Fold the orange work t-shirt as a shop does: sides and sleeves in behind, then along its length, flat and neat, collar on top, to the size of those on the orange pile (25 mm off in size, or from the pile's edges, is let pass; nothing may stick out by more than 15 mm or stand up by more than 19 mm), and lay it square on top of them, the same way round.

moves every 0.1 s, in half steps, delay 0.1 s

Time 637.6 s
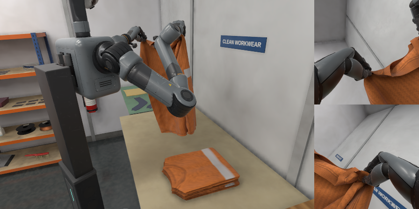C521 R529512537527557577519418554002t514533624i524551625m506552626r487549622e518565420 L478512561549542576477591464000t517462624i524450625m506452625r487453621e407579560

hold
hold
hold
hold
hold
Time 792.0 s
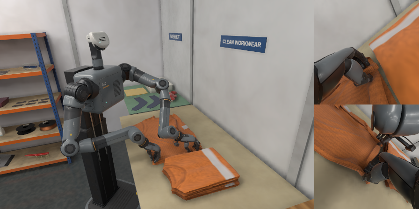C521 R482688496495600499596505529000t517538625i524553625m506551627r487547621e375639468 L548687514526596507407526474032t517477623i526429624m506429624r485432621e502596578

L496500500496500517500
L494498500495500515500
L488498498495500515500
L484500498497500514500
L481500497497500514500e504490505
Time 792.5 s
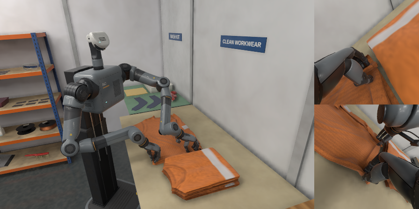C521 R482688496495600499596505529000t517538625i524553625m506551627r487547621e375639468 L545687513511599503404511474033t517478624i526428624m506428625r485429621e504594582

L481500497496500517500
L483500496495500515500
L483498496498500512500
L486490497499500507500
L491484499
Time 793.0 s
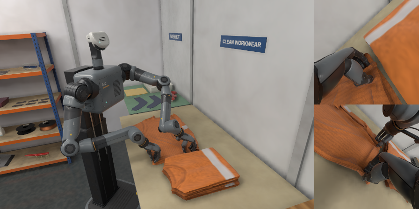C521 R482688496495600499596505529000t517538625i524553625m506551627r487547621e375639468 L540687512498600499404498474033t517478624i526428624m506428625r485429621e504592584

L492480501
L494476500
L494474500
L493472503
L492460523502500495500e510472524
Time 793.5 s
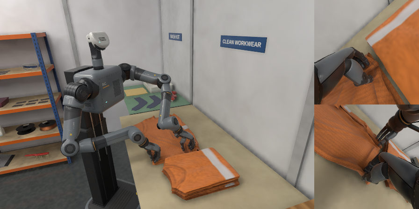C521 R482688496495600499596505529000t517538625i524553625m506551627r487547621e375639468 L538681512497600499404496474033t517478624i526428624m506428625r485429621e506589586

L489444541501500493500e513458542
L488436550e511456554
L487438553502500499500e507454555
L489442548
L491446542
